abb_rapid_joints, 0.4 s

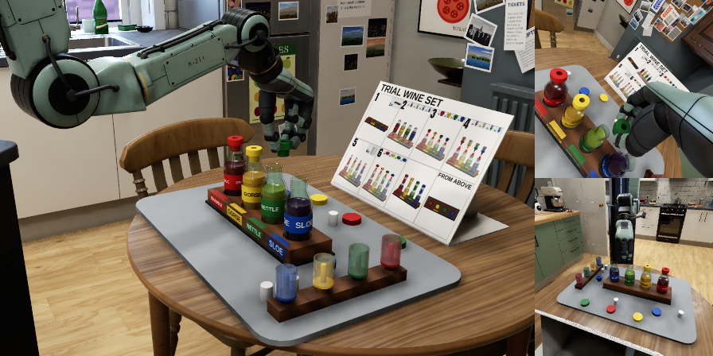R joints 37 5 100 5 -69 -8, 528 -294 224, 0 0 -100, 87 -49 0, 25, tips 19 34 148, 31 78 150, 7 79 150, -13 52 67. Torso joints 833. Base. Camera -602 -532 576, 91 22 -35, 23 -97 0
MoveAbsJ [37.0,5.5,100.4,4.7,-69.3,-7.8], vmax, fine, tool0;
g_MoveTo 25.2;
Set_thumb [18.5,34.4,148.0];
Set_index [31.2,78.2,149.9];
Set_middle [7.0,79.1,149.7];
Set_ring [-13.3,52.1,67.0];
Set_torso [833.5];
Set_base [0.0,0.0,0.0];

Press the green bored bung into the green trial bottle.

MoveAbsJ [34.2,4.3,99.4,2.6,-66.6,-4.3], vmax, fine, tool0;
g_MoveTo 10.1;
Set_thumb [22.5,69.4,134.0];
Set_index [28.2,57.2,141.9];
Set_middle [7.0,60.5,142.2];
Set_ring [-13.3,52.2,67.0];
Set_base [0.4,0.0,0.0];
